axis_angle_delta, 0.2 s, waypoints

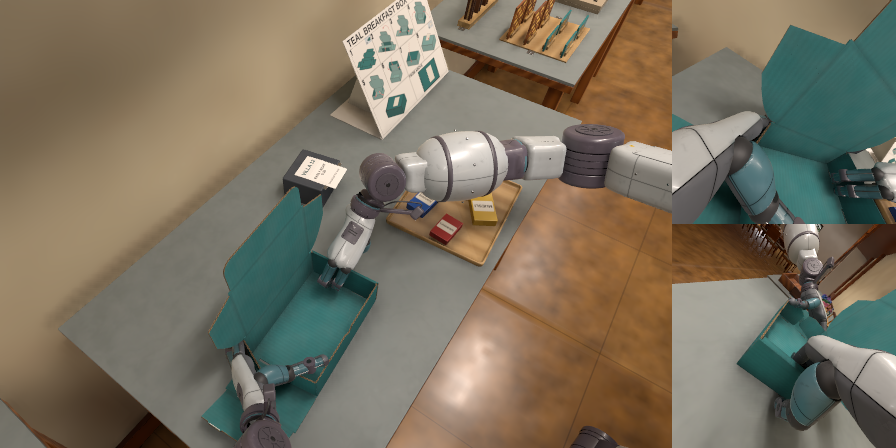R 756 99 26, 17 6 -98, -19 98 2, 21, tips 23 43 150, 30 85 154, 6 86 154. L 715 313 45, 12 -90 -42, -93 -25 26, 119, tips 31 37 139, 30 -150 140, 7 -150 141. Base. Camera 375 533 942, 42 -45 -79, -73 -68 1

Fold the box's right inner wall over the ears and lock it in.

right position: 0.1 0.0 -0.1; rotation: 0.10 -0.08 -0.99 0.3; gripper: 0.9; thumb: 0.0 0.5 -0.1; index: -0.1 -1.1 -0.2; middle: 0.0 -0.7 -0.1
left position: 0.0 -0.1 -0.8; rotation: 0.26 -0.92 -0.29 2.3; thumb: -1.9 -0.5 0.1; index: 0.0 0.0 0.0; middle: -0.3 -0.3 -0.2
base: 0.0 0.0 -0.1
